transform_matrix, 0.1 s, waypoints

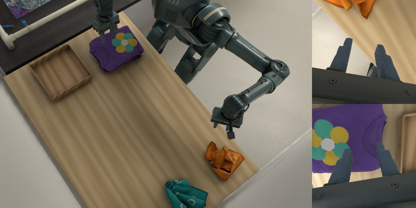R 370 -73 979, 10 15 -98, 99 9 11, 40. L 241 550 995, 0 0 -100, 63 -78 0, 39. Base. Camera 789 751 2298, -28 -30 -91, -80 60 4
right matrix: -0.110 0.989 0.100 0.370 0.984 0.095 0.153 -0.073 0.141 0.115 -0.983 0.979; gripper: 0.040
left matrix: 0.775 0.632 -0.002 0.241 0.632 -0.775 0.002 0.550 -0.001 -0.003 -1.000 0.995; gripper: 0.039
base: 0.000 0.000 0.000

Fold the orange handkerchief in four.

right matrix: -0.110 0.989 0.100 0.371 0.984 0.094 0.153 -0.072 0.142 0.115 -0.983 0.979
left matrix: 0.785 0.620 -0.006 0.247 0.620 -0.785 0.003 0.558 -0.003 -0.006 -1.000 0.947; gripper: 0.037
